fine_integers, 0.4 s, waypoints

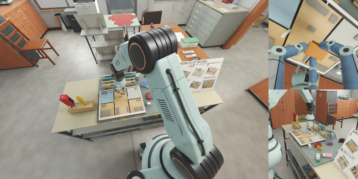R 464 232 131, -6 1 -100, 4 -100 -2, 31, tips 0 -22 145, 22 11 146, -22 11 146. Base. Camera 39 198 774, 55 -9 -83, -17 -99 0
46365,23231,13113,-31241,-579,1005,3147,0,-2236,14535,2156,1132,14599,-2166,1144,14603,0,0,0

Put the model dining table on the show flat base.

47493,26036,8432,-31178,-263,840,1684,0,-1733,14360,1125,679,14201,-1093,791,14202,-4,-8,0
